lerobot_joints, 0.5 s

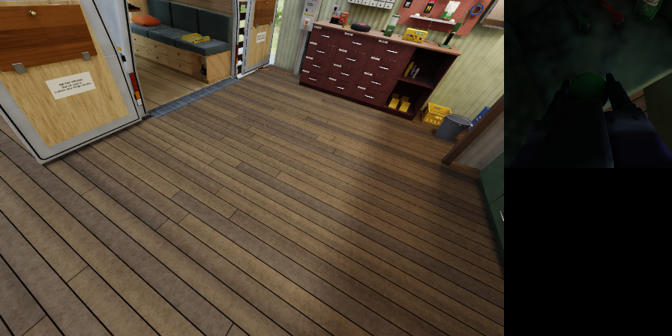R joints -44 30 -13 16 7 -7 -4, 364 664 651, 27 65 -71, 92 -39 -1, 66. Torso joints 62. Base. Camera -1185 -2353 1336, 31 -67 -68, -86 -50 10
{"j1.pos": -44.4, "j2.pos": 30.3, "j3.pos": -13.2, "j4.pos": 15.9, "j5.pos": 7.4, "j6.pos": -6.6, "j7.pos": -4.2, "grip.pos": 70, "t1.pos": 62.4, "forward.pos": 0.0, "left.pos": 0.0, "turn_left.pos": 0.0}

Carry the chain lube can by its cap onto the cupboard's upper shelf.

{"j1.pos": -44.7, "j2.pos": 30.3, "j3.pos": -13.1, "j4.pos": 15.8, "j5.pos": 7.5, "j6.pos": -6.5, "j7.pos": -4.4, "grip.pos": 65, "t1.pos": 62.5, "forward.pos": -0.1, "left.pos": 0.0, "turn_left.pos": 0.0}
